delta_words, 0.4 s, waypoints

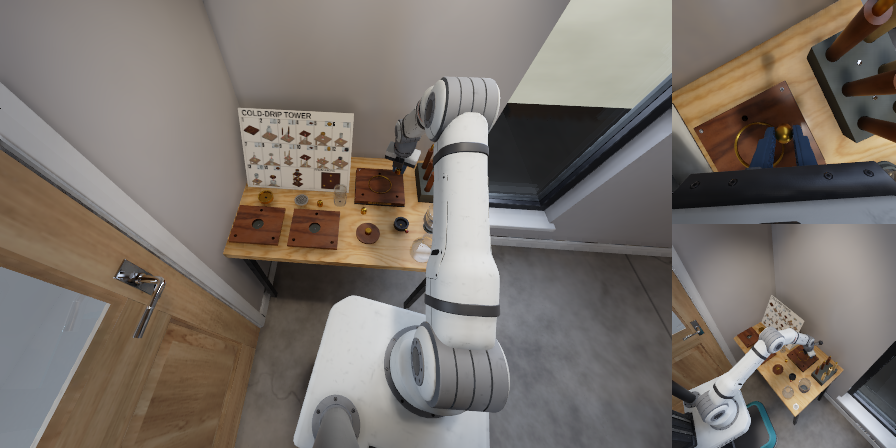R 243 743 697, 10 97 20, 89 0 -45, 22. Camera 844, 0 86 52, 100 0 0

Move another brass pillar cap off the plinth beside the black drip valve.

R left 45 down 30 near 117 cw 7 close 4
